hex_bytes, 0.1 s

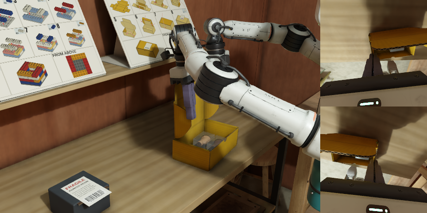R 221 441 1198, 13 99 -9, 57 0 82, 2. L 105 440 1032, 12 99 -9, 57 0 82, 2. Base. Camera 618, 0 37 93, 100 -1 0

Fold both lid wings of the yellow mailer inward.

7DF7FE8207F986D806FF67DC7FF8287FA86C7FDFFF800800800
